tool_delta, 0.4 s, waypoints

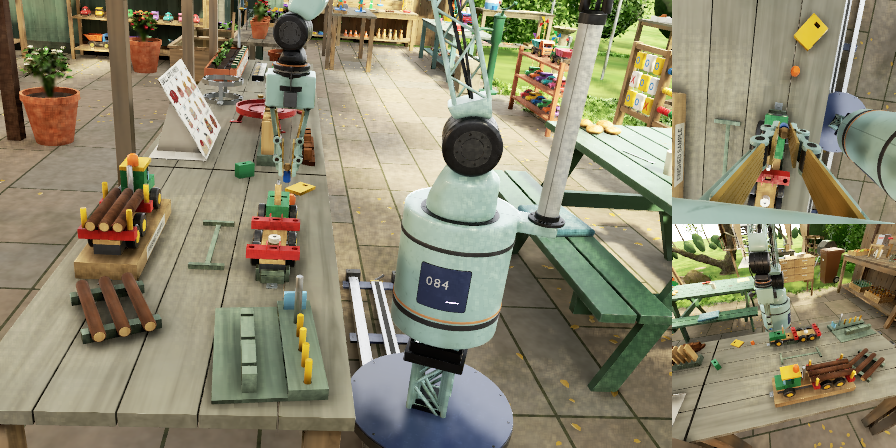R -88 507 1522, 0 100 3, 100 0 6, 18. Base. Camera 667, 3 40 92, 100 -7 0

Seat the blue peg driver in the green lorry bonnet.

R453481503500497501482 B500500500
